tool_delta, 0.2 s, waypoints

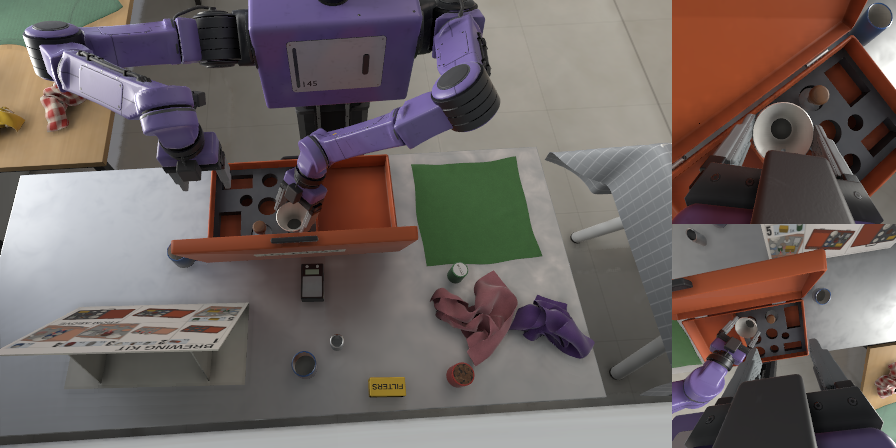R -254 749 418, 0 100 0, -100 0 -7, 69. L -115 1006 461, -34 88 -34, -71 -1 70, 79. Base. Camera 1111, -1 92 40, 100 1 0

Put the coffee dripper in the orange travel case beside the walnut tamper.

R500500500 L496498503500500500495 B500500500
